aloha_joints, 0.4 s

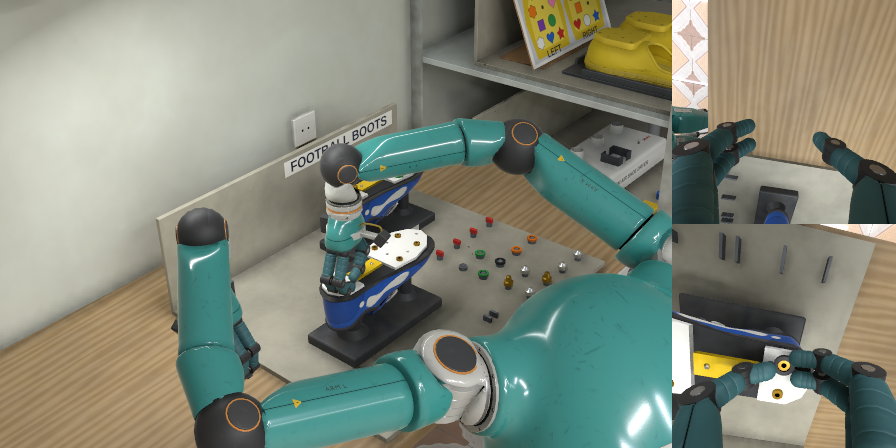R joints 154 16 -92 62 -54 89 135, 451 171 153, 0 -1 -100, -50 87 0, 12, tips 0 -16 130, 12 13 131, -12 13 131. L joints 141 122 -83 114 -68 112 49, 349 458 177, 0 -1 -100, 91 41 0, 62, tips 0 40 145, 12 -39 146, -12 -39 147. Torso joints 333. Base. Camera -741 850 1076, 76 -42 -50, -51 -86 -5
[2.467, 2.138, -1.449, 1.985, -1.183, 1.954, 0.855, 0.49, 0.000, 0.040, 0.145, 0.012, -0.039, 0.146, -0.012, -0.039, 0.147, 2.683, 0.271, -1.614, 1.074, -0.942, 1.550, 2.361, 0.10, 0.000, -0.016, 0.130, 0.012, 0.013, 0.131, -0.012, 0.013, 0.131, 0.333, 0.000, 0.000, 0.000]

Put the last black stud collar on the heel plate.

[2.467, 2.138, -1.449, 1.985, -1.183, 1.954, 0.855, 0.50, 0.000, 0.041, 0.145, 0.012, -0.039, 0.146, -0.012, -0.039, 0.147, 2.683, 0.270, -1.614, 1.074, -0.942, 1.550, 2.361, 0.19, 0.000, -0.021, 0.129, 0.012, 0.020, 0.130, -0.012, 0.020, 0.131, 0.333, 0.000, 0.000, 0.000]
